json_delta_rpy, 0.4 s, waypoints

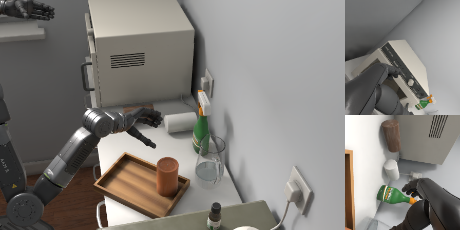R 362 -547 154, 39 -72 -57, 88 47 1, 88, tips 15 -5 124, 21 98 125, 4 98 125, -12 99 121, -28 99 105. L 514 80 352, -11 -99 -8, -98 10 14, 96, tips 15 12 123, 21 -106 124, 4 -106 125, -13 -107 122, -28 -104 102. Camera -470 -1100 1027, 68 39 -62, 52 -85 3

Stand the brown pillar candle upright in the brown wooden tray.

{"right": {"position": {"x": 115.6, "y": 112.8, "z": -16.2}, "rotation": {"roll": 18.4, "pitch": 3.9, "yaw": 14.6}, "thumb": {"thumb_x": -0.2, "thumb_y": -0.5, "thumb_z": 0.0}, "index": {"index_x": 0.0, "index_y": 0.2, "index_z": 0.0}, "middle": {"middle_x": 0.0, "middle_y": 0.2, "middle_z": 0.0}, "ring": {"ring_x": 0.1, "ring_y": -0.4, "ring_z": -0.1}, "little": {"little_x": 0.1, "little_y": 0.3, "little_z": 0.1}}, "left": {"position": {"x": 0.8, "y": 0.0, "z": -0.2}}}
